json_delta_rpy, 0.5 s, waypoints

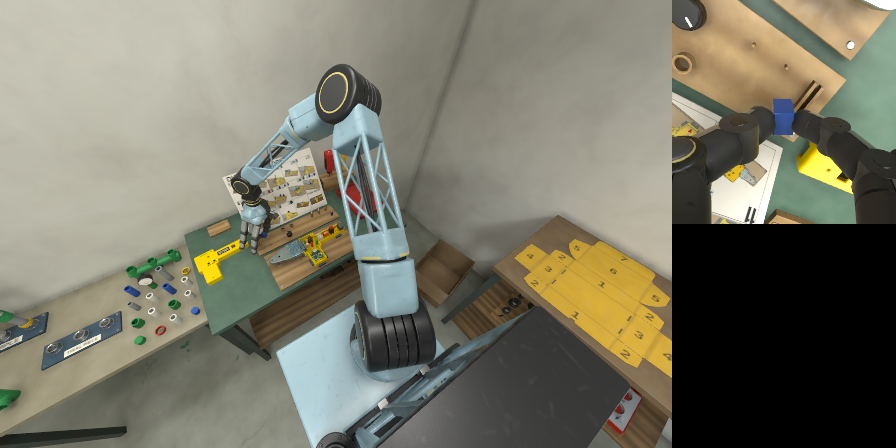R 695 133 78, -3 6 -100, -56 83 6, 11, tips 0 -19 175, 30 97 175, 0 15 178, -30 102 174. Base. Camera 6 165 876, 55 -32 -77, -51 -86 0

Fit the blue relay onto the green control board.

{"arm": {"position": {"x": -85.2, "y": -65.6, "z": 20.1}, "rotation": {"roll": 0.1, "pitch": 0.8, "yaw": -13.5}, "grip": 0.00, "thumb": {"thumb_x": 0.0, "thumb_y": 9.6, "thumb_z": -3.7}, "index": {"index_x": 0.0, "index_y": -3.2, "index_z": 0.8}, "middle": {"middle_x": 0.0, "middle_y": -14.2, "middle_z": -6.1}, "ring": {"ring_x": 0.0, "ring_y": 6.3, "ring_z": -4.3}}}
